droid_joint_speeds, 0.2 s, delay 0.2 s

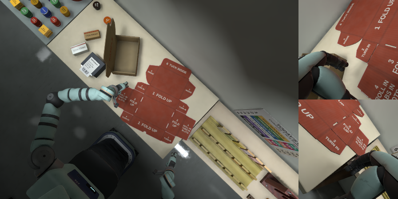R joints 31 67 -34 117 68 -75 58, 473 -279 835, -7 -3 -100, 97 24 -8, 58, tips 13 4 105, 18 74 106, 3 76 105. L joints 56 54 -40 97 81 -97 75, 566 239 897, -18 0 -98, -98 0 18, 81, tips 13 10 103, 18 -89 104, 3 -89 105. Torso joints 230. Base. Camera 589 11 2084, 5 6 -100, 70 -71 0

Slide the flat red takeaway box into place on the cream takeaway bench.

[0.79, -0.63, -0.26, -1.11, 0.47, -0.15, -0.89, 0.49, -0.004, -0.004, 0.000, 0.000, 0.007, 0.005, 0.000, 0.006, 0.005, -0.09, -0.13, -0.04, -0.23, -0.23, 0.25, -0.20, 0.00, 0.000, 0.000, 0.000, 0.000, 0.000, 0.000, 0.000, 0.000, 0.000, 0.000, 0.000, 0.000, 0.00]
